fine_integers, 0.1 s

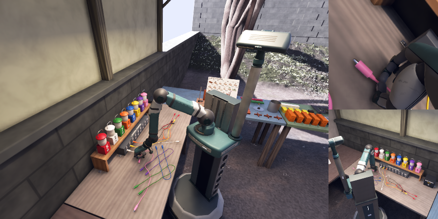R 445 -279 761, 0 0 -100, 79 -61 0, 0, tips 18 36 106, 20 50 108, 6 45 63. Base. Camera 815 560 1752, -51 -70 -51, -82 58 2
44493,-27920,76100,-28169,-13889,60,0,1753,3648,10619,2004,4963,10797,629,4455,6285,0,0,0

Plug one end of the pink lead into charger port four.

44631,-27979,75896,-28175,-13861,-17,0,1828,4361,10278,2063,4220,10256,624,4455,6345,17,0,4
